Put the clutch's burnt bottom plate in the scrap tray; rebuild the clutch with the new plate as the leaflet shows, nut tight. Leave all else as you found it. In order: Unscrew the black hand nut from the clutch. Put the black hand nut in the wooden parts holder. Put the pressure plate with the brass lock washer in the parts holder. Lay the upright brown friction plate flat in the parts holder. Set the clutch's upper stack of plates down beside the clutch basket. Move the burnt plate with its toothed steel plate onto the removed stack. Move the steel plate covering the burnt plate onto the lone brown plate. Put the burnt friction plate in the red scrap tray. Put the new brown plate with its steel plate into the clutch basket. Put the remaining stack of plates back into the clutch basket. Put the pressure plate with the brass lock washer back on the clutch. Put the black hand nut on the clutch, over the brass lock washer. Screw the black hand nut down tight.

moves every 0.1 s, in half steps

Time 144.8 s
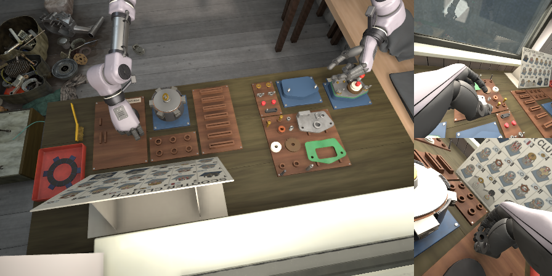C565 R436693350501600499550499413023t514525625i522563626m505564626r488542557l473538553e440608439 L603656384423562488485500599016t515475624i522432626m505457574r489460566l473462559e626609493

R510428512500468500500
R518424517500466500500
R525426522500464498500
R530436527500464498500
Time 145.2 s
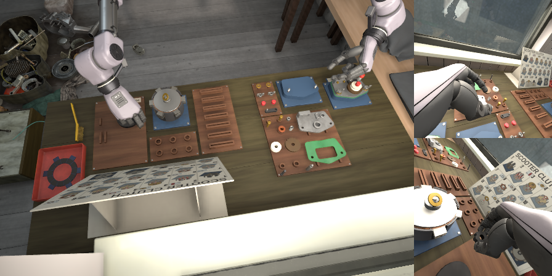C565 R440678354501600499571499429023t514525625i522563626m505564626r488543556l472539551e430602445 L603656384423562488485500599016t515475624i522432626m505457574r489460566l473462559e626609493

R534446531500464500500
R534464531500466498500
R534478529502466498500
R534486531502464498500
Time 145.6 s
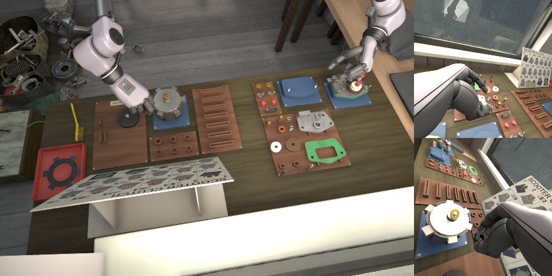C565 R447671360501600499585499447023t514525625i522563626m505564626r488543556l472539551e425598448 L603657384423562488485500599016t515475624i522432626m505457574r489460566l473462559e626609493

R537492534500464498500
R539498536500464500500
R541504536500464500500
R543504537500464500500
